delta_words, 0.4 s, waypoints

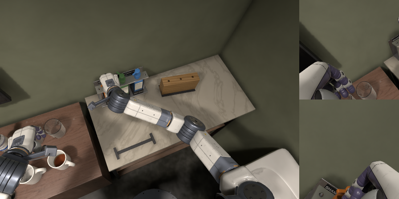R -141 858 481, -14 93 33, -36 -36 86, 0, tips 21 44 80, 17 48 125, 6 43 74, -10 40 66, -22 39 60. L -307 707 171, 7 99 11, 39 7 -92, 24, tips 15 -27 124, 21 -66 126, 4 -66 125, -13 -67 121, -28 -69 110. Camera 1055, 7 90 44, 100 -8 0

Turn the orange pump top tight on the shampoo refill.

R left 23 away 20 tipaway 0t500500500i500498499m500500500r500499501l500500500 L left 1 tipaway 0 close 1t500500500i500500500l500500500
